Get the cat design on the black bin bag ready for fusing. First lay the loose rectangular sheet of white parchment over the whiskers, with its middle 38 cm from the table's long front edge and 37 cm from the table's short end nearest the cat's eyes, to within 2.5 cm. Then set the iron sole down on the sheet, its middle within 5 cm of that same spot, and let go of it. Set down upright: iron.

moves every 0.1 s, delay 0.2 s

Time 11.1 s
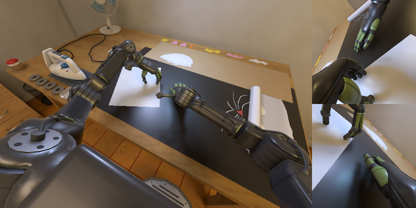C550 R531631365502598517511483598030t555604574i527643597m504654601r482645598l461620589e581584277 L495621391502600505400502503052t515486624i521420626m504419625r488419621l473417609e435587328 E529550

R500502499 L500508498
hold
Rm501498503
hold
Rm501497504 Lt501495500i500505500m500505500r500505500l500504500
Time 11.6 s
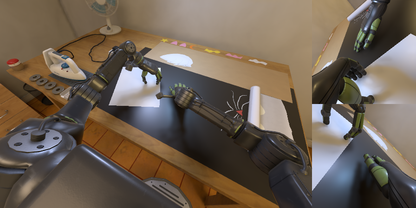C550 R530632365502598518511482598030t555604574i527643597m504655600r482645598l461620589e581584277 L495621391502600506400501503052t515487624i521420626m504419625r488419621l473417609e435587329 E529550

R500501499m501498503 L498508499
R500503499 L497508499t500495500i500505500m500505500r500505500l500504500
Rm501498502 L496509499i500505500m500505500r500505500l500504500
Rm501497504 L496509499t500496500i500506500m500505500r500505500l500504500
Rm501496505 L496509499t500496501m500505500r500505500l500504500
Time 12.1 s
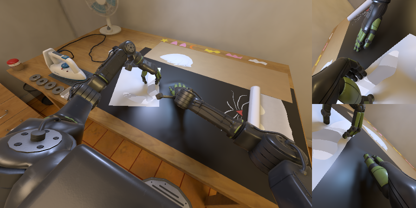C550 R530632365502598518511482598031t555604574i527644596m504656600r482645597l461620589e581584277 L494621392502600506400502503045t515484624i521424626m504425625r488424622l473422609e435587329 E529550

L496509499t500502501i500506500m500505500r500505500l500505500
Rm501496504 L495509499i500506500m500505500r500505500l500505500
Rm501495505 L495509499t500504500i500506500m500505500r500505500l500505500
Rm501496504 L494509499i500507500m500505500r500505500l500505500
Rm501494505 L494509499i501507500m500505500r500505500l500505500
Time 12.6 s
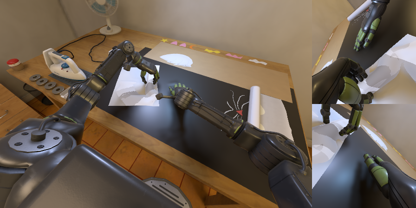C550 R530632365502598518511481598031t555604574i527643597m504655600r482645597l461620589e580585277 L493621392502600506400502503034t515480624i520430626m504432625r488432622l472429609e434587329 E529550

R501501499m501494506 L493509499i501508500m500506500r500505500l500505500
L492509499i500503499m500506500r500505500l500505500
Rm500496504 L492509498i500501499m500506500r500505500l500505500
Rm500496505 L493509498m500506499r500505500l500506500
L494509498m500506500r500505500l500506500
